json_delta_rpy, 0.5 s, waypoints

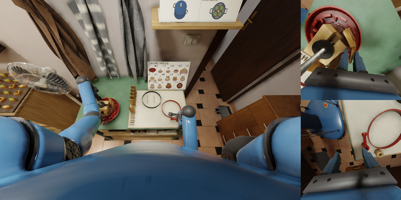R 321 -218 176, 0 0 -100, 100 -3 0, 67. L 551 470 169, 0 0 -100, 82 57 0, 19. Base. Head 0 61. Camera 96 0 936, 49 0 -87, 0 -100 0

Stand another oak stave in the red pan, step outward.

{"right": {"position": {"x": 0.0, "y": 0.4, "z": -0.5}, "rotation": {"roll": 0.9, "pitch": -0.2, "yaw": 0.0}}, "left": {"position": {"x": -9.0, "y": -52.2, "z": 41.3}, "rotation": {"roll": 0.0, "pitch": 1.0, "yaw": -5.4}, "grip": 0.29}, "base": {"forward": 0.0, "left": 0.4, "turn_left": 0.0}, "head": {"pan": -0.7, "tilt": 0.0}}
